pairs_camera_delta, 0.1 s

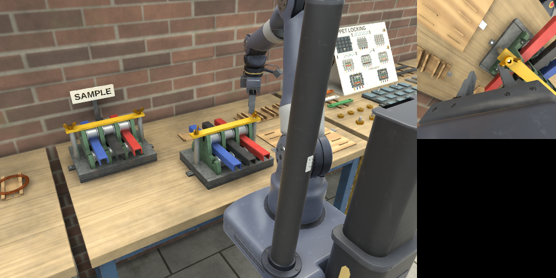R 157 -118 1151, 0 87 49, -10 49 -87, 52. Base. Camera 633, 0 -87 -50

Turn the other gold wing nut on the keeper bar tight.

position x=+20 y=+0 z=-2 rotation rx=+0.2 ry=+0.0 rz=+0.0 | base forward=+0 left=+0 turn_left=+0.0
